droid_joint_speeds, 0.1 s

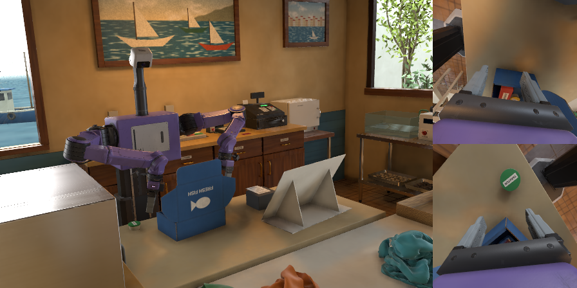R joints 95 39 70 124 -60 -102 57, 348 -130 112, -10 -18 -98, -86 52 -1, 84. L joints 120 75 47 131 -64 -78 -16, 380 237 143, 1 -20 -98, 100 3 0, 69. Torso joints 788. Base. Camera 1896 -823 726, -81 55 -20, 57 82 -5

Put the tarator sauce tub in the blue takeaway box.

[0.03, -0.16, -0.36, 0.32, -0.03, -0.43, -0.17, 0.11, 0.04, 0.02, 0.01, 0.01, 0.05, -0.05, 0.01, 0.27, -0.016, 0.000, 0.000, 0.00]
